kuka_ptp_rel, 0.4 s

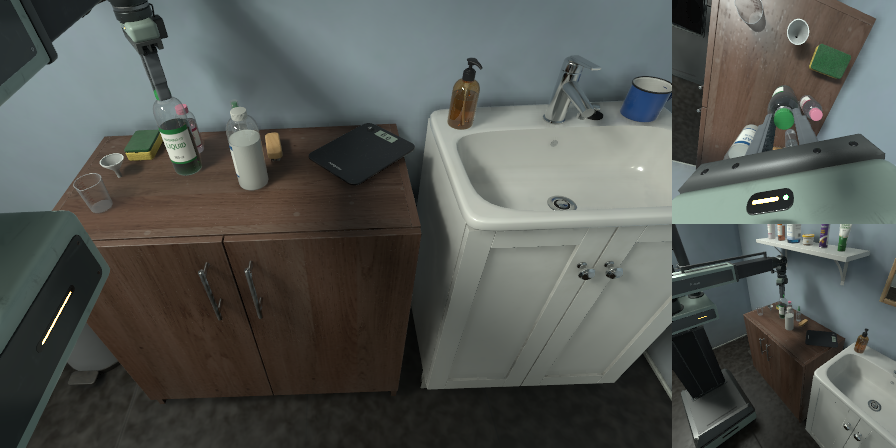R joints -92 238 0 -90 -120, 23 759 204, 0 1 -100, -53 85 0, 32. Torso joints 760. Camera 389 -64 587, -1 72 -69, 100 -2 -4

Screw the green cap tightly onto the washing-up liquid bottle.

PTP_REL {A1 -0.02, A2 0.3, A3 -0.04, A4 -0.03, A5 1.29}
GRIP(22.3)
